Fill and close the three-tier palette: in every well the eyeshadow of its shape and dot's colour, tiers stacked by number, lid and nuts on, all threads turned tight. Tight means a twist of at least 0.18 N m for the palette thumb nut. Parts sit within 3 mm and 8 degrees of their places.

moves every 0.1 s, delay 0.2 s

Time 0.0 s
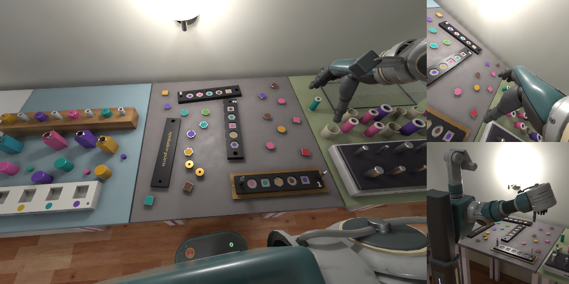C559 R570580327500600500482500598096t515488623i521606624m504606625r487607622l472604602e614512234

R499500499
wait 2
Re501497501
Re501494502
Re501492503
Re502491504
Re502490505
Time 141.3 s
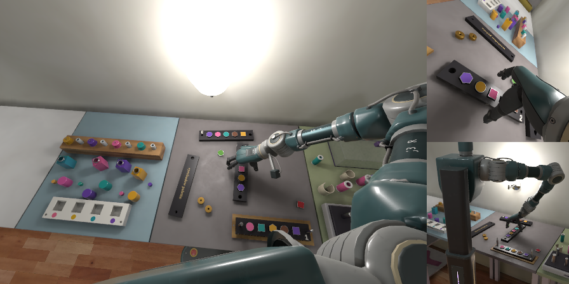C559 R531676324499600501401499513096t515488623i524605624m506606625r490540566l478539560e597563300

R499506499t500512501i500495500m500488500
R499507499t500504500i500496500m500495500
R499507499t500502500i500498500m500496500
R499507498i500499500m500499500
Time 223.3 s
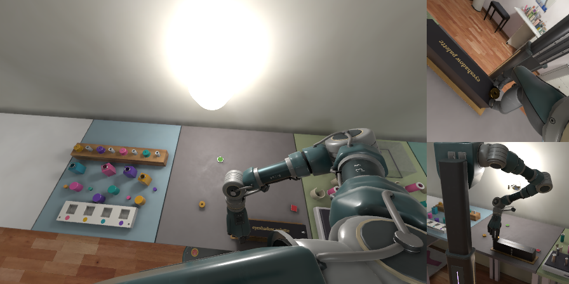C559 R524684266499600500535500407034t515522624i524571625m506571625r490540566l479539560e579595300

R499500499500447499500
R499500499501451499500e455503515
R498500499501458500500
R499500499500467500500t500506500i500495500m500495500
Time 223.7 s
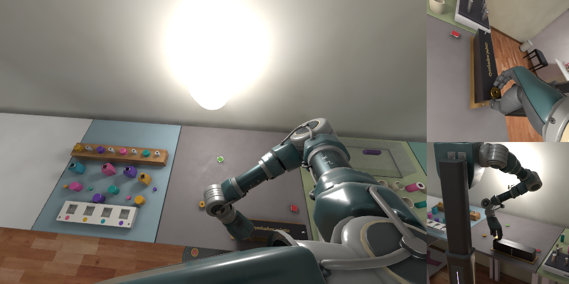C559 R524684266499600500589500455034t515522624i524571625m506571625r490540566l479539560e561597307

R499500499500476500500t500511500i500490500m500489500
R500500499500490500500t500504500i500499500m500499500l500500499
R499500499500505500500t500506498i499498499m500498499r500500498l500500498
R499500499500520500500t501510497i499496498m500498498r500500497l501500497
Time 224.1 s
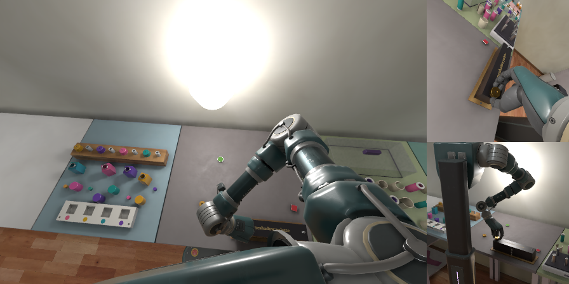C559 R525684266499600500599501489022t515529625i524566626m506565625r490540566l479539560e553597309

R499500499500530499500t501511496m500496498
R500500498500539499500t501511497i499493498m499495498r500500497l501501497
R500500498500546500500i499493499r500500497
R501500498500551500500t502510498l500500498e545494485
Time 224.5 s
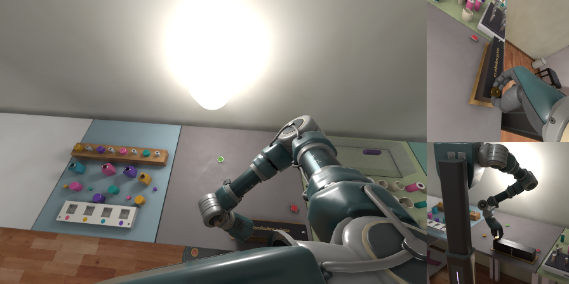C559 R524684266500600500588500452020t515531623i524566625m506565624r490540563l479539557e562597307

R501500497500553500500m500496500r500500497l500500498
R500500497500554500500t503512497m500497500l500500498
R500500497500554500500i499495499r500501497l500501498
R500500496500553500500
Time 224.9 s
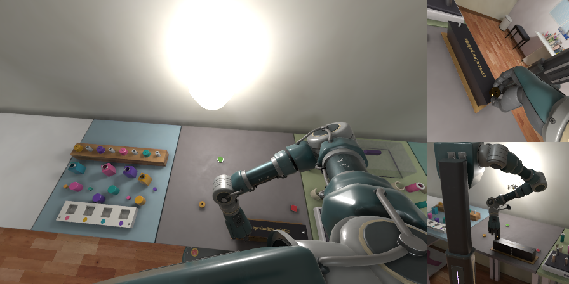C559 R524684266500600500533500406019t514529624i523564625m506563624r490540559l479540554e580595299

R499500496500553500500e543488470
R499500496500553500500m500499499r499501498l500501498e540486468
R499501496500553500500e537486466
R499500496500549500500
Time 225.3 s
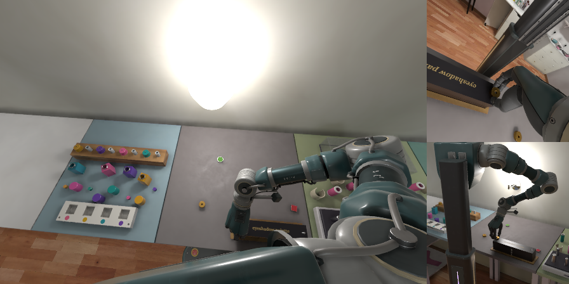C559 R524684267500600500460500408019t514529624i523564625m506563624r490541557l479541552e597591288

R499500496500543500500t503512497r500501499
R498500496500534501500t502506499i500498499m500499500r500501500
R498500496500525501500t501500500i500500499m500499500r500500501
R498500496500515500500t500499500i500501500m500501500r500499501
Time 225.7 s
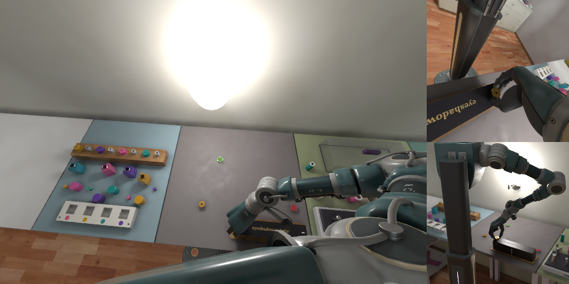C559 R524684267500600500415500448020t514529624i523564625m506563624r490542556l478541551e607587276

R498500496500507500500t501499500i500502500m500502500
Rt502499500i500503501m500503500
R498500497t502498500i500504500m500504500
hold
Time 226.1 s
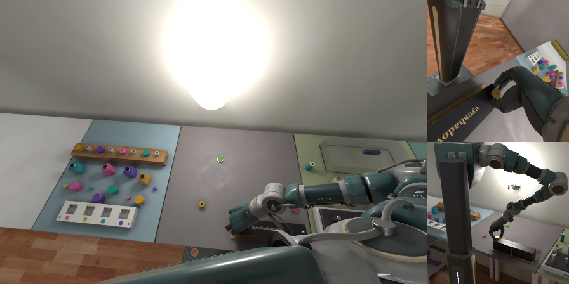C559 R524684267500600500408500460025t512525624i523566625m506565624r490541557l478541551e609587273

Rt502499499i500502500
R499500498500495500500
R499500498500489500500
R499500499500480500500
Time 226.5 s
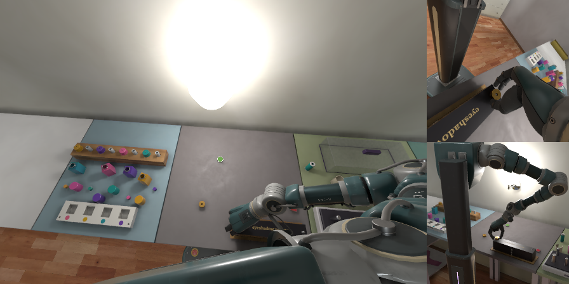C559 R524684267500600500408500460031t514523624i523569625m506568624r490541557l478541551e609587273

R499500500500471500500e486504521
R498500500500461500500t500501500
R499500500500453500500
R499500499500449500500i500501500r500500502l500499501e467511533
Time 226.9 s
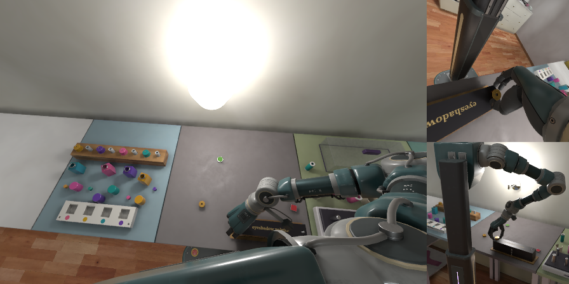C559 R524684267500600500432500427031t515523623i523570625m506568624r490541557l478541551e603589282

R499500499500448500500
R499500499500447500500t499501501l500500501
R500500500500447500500l500500501
R500500500500447499500e454507529
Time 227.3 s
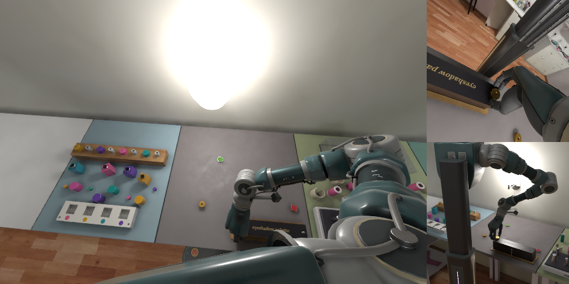C559 R524684266499600500498500400031t515523624i523570625m506568624r490541559l478541552e588594294

R499500499501447499500
R499500500501447500500
R499500499500448500500m500501501r500500502l500500502
R499499499500452499500t501499500m501502501r500499504l501500503
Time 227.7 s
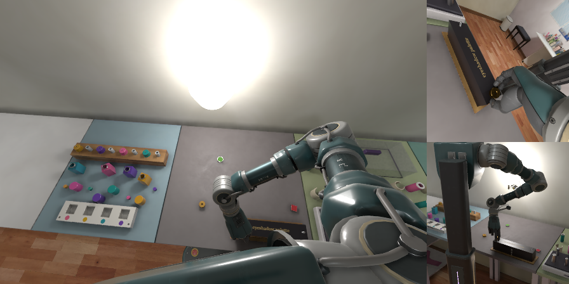C559 R524684266499600500567501426030t514524624i523571625m506568624r490541559l478541553e570596304

R498499499501458499500t501501500r500499504l501498507e461501511
R498500500501467500500t501506500i500494500m501496501r500499505
R499500499500476500500t500506500i500490500m500492500r500500504e482502503
R500500498500490500500t500505500i500495500m500495500l500500501e501507495
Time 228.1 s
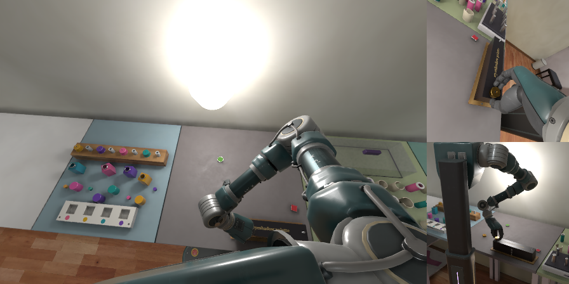C559 R524684266499600500597501477029t515525624i523570625m507569625r490540563l479539559e555597309

R499500499500505500500t500505500i500501500m500499500
R499500499500520500500t500503499i500497499m500499499
R499500499500530499500t501508497i499493498m500496498r500500498l501501498
R500500499500539499500t502512496i499490498m499492497r500500497
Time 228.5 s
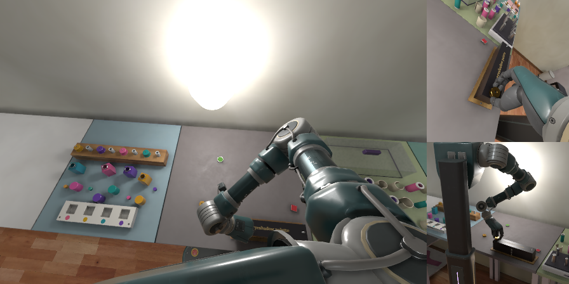C559 R524684266499600500598501480022t515529625i524567626m507565626r490540566l478539560e555599308

R500500499500546500500t503514496l501500497
R500500498501551500500r500500497l501500497
R500500498501552500500m500496499r500500497
R500500498500553500500t504514496r500500497l500500498
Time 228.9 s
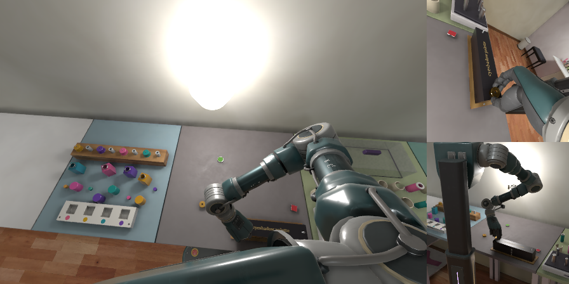C559 R524684266500600500565500424019t514529624i524564626m506562624r490540563l479539557e572599302

R500500497500553500500r500500497l500500498
R501500497500553500500
R500500496500553500500r500501497l500501498
R500500496500553500500
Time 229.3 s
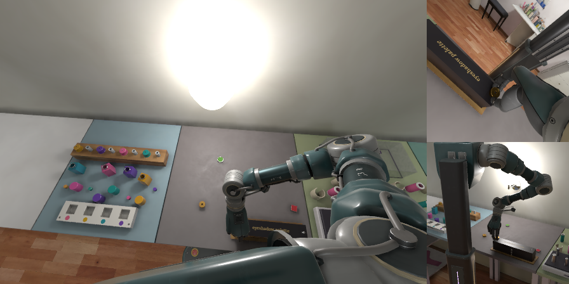C559 R524684267500600500496500400019t514529624i524563625m506562625r490540559l479539554e590596291

R500500496500553500500e536484468
R500500496500549500500r499501498l500501498
R499500496500542500500t505514496
R499500496500533501500t502507498i499497499m500498499r500501500l500500499
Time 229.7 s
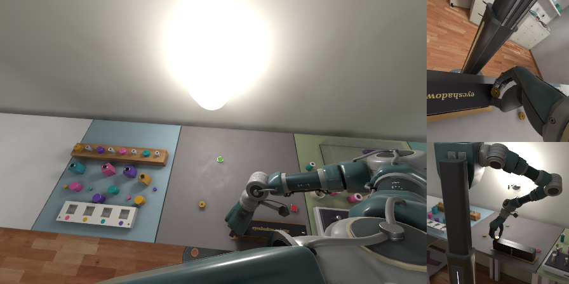C559 R524684267500600500430500429019t513529624i524563626m506562625r490541557l479541552e604590279

R499500495500525501500t500499500i500501500m500499500r501499501l500499501
R499500496500515500500t500499500m500501500
R498500496t501499500i500502500m500502500
R498500496500502500500t502499500i500503500m500503500
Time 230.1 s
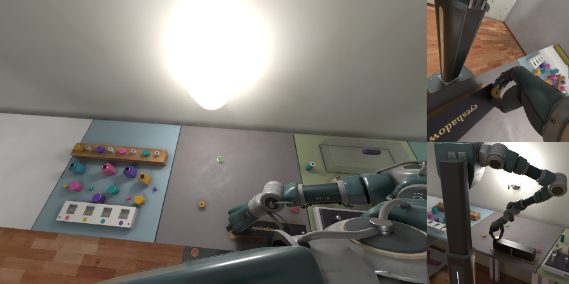C559 R524684267500600500409500459022t512527624i524564625m506563625r491541557l478540552e609588272

Rt502498500i500504500m500504500
Rt503496500i500505500m500506500r500499502l501499502
Rt504497500i500504500r499501505l501499505
Rr499500505
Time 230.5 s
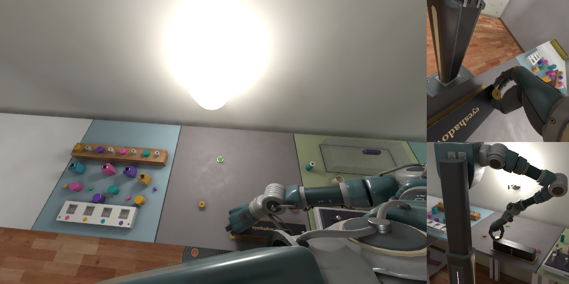C559 R524684267500600500408500461028t512523624i524568625m506566625r491540558l478540552e609588271

R499500500500495500500t501501500m500502501r500499504
R500500500500488500500r500499503l500500502
R500500500500479500500r500500502l500500502
R499499499500471500500e487504520
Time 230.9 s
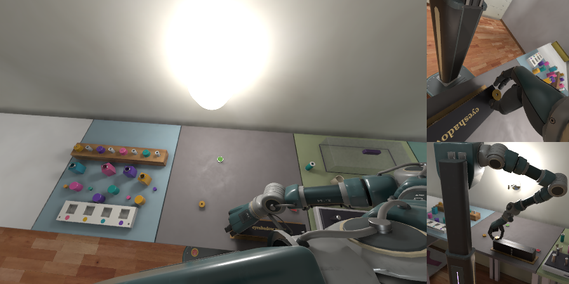C559 R524684267499600500411499454034t515522624i524571626m506571625r490539564l479539557e608588273

R499499499500462500500r500501502
R499500500500455500500l500500501
R499500499500450500500
R499500499500448500500e464512533
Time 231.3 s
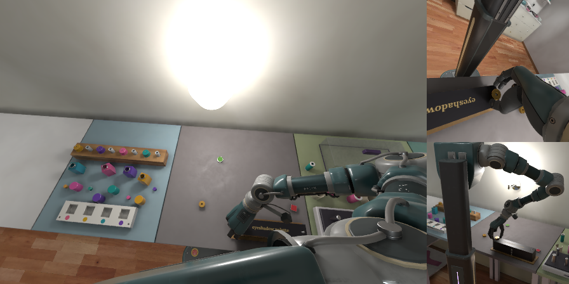C559 R524684267499600500445500416033t515523624i524571626m506571626r490540566l479539559e601591282

R499500500500448500500
R499500500500448500500
R500500499500448499500
R500500499501448499500e456507525
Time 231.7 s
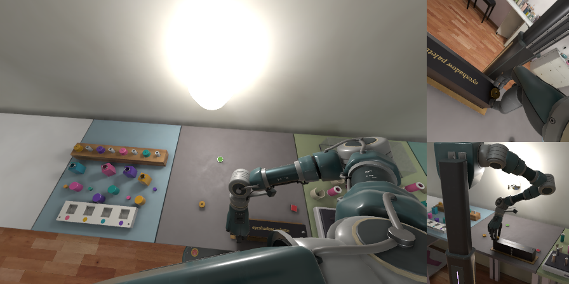C559 R524684266499600500515500401033t515522624i524571626m506571626r490540566l478539560e586596294

R499500500501448500500
R498500500500448500500
R498500499500452499500
R499500499501459499500i500499500m500499500
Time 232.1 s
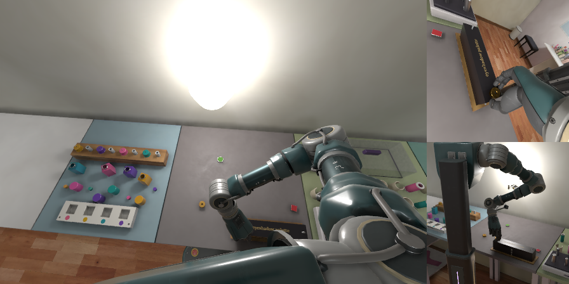C559 R524684266499600500578501437033t515522624i524571626m506571626r490540566l478539560e568599303

R499500499501468500500t500506500i500493500m500494500
R499500499500476500500t500511500i500492500
R499499499500485500500i500494500m500494500
Rt500504500i500499500m500494500
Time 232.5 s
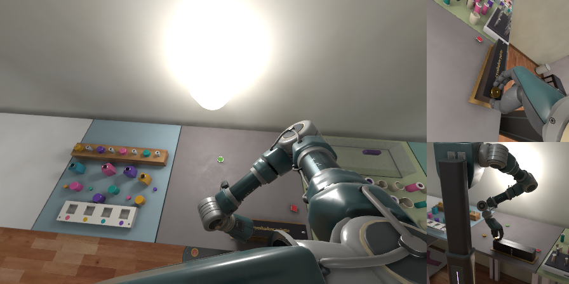C559 R524684266499600500598501482024t515527624i524566626m506567626r490540566l478539560e557600307

R499500499t500504498i499494498m500497498
Rt501514495i499489497m500493496r500500497l501500498
Rt502518494i498488497m500492496
R498500499500505500500l501501497
